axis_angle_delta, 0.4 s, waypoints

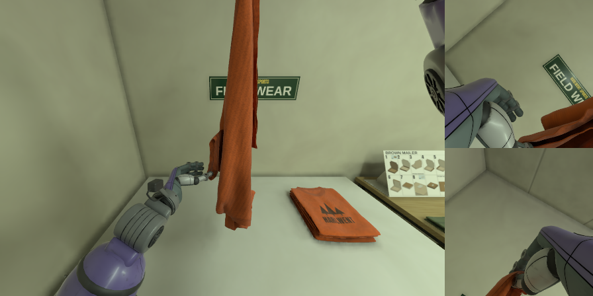R 517 -63 1723, 87 15 -47, 46 8 88, 0, tips 14 39 125, 21 49 125, 5 48 126, -12 47 122. L 507 57 1221, 57 -82 -4, -82 -58 0, 43, tips 15 -17 124, 21 -76 125, 4 -76 125, -13 -76 122. Base. Head 0 23. Camera 102 0 1467, 92 0 -39, 0 -100 0

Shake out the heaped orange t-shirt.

right position: 0.0 0.0 0.0; thumb: 0.6 4.1 -2.3; index: -0.3 -2.4 -1.3; middle: 0.1 -1.3 -0.7; ring: 0.0 0.0 0.0
left position: -0.1 0.1 0.1; rotation: 0.03 -0.10 -0.99 0.3; gripper: 4.3; thumb: 0.0 0.0 0.0; index: 0.0 0.0 0.0; middle: 0.0 0.0 0.0; ring: 0.0 0.0 0.0
base: 0.0 0.0 0.0
